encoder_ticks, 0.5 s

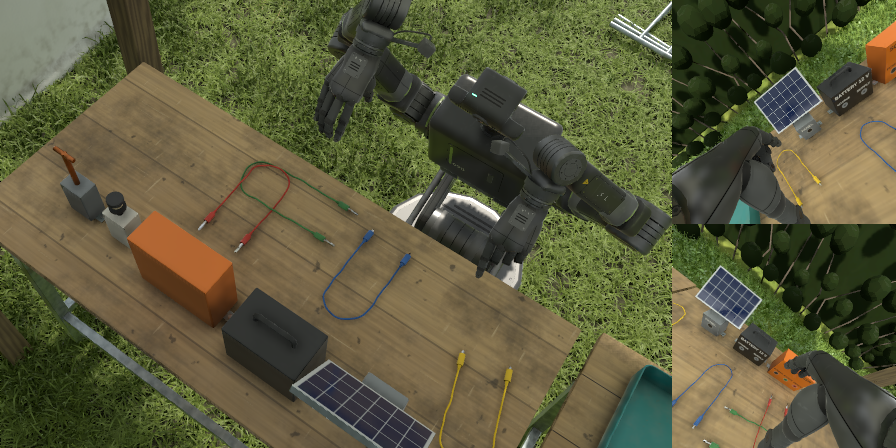R joints 167 22 -84 50 -82 115 -149, 466 -188 454, 0 0 -100, 100 0 0, 96, tips 15 -12 123, 21 106 124, 4 106 125, -13 107 122, -28 104 102. L joints 159 31 -85 74 99 -106 44, 503 177 359, 0 -1 -100, -100 0 0, 72, tips 15 12 123, 16 -105 124, 6 -43 75, -10 -40 66, -21 -40 59. Torso joints 109. Base. Camera 1245 241 1527, -45 -25 -86, -57 82 6
3952,2302,1094,2618,1114,3360,350,96,15,-12,123,21,106,124,4,106,125,-13,107,122,-28,104,102,3854,2406,1080,2891,3176,847,2554,72,15,12,123,16,-105,124,6,-43,75,-10,-40,66,-21,-40,59,109,0,0,2048

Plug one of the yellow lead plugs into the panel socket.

3952,2304,1094,2619,1114,3360,350,96,15,-12,123,21,106,124,4,106,125,-13,107,122,-28,104,102,3854,2405,1080,2891,3176,847,2555,72,15,12,123,16,-106,124,6,-43,75,-10,-40,66,-21,-40,59,109,9,27,2049
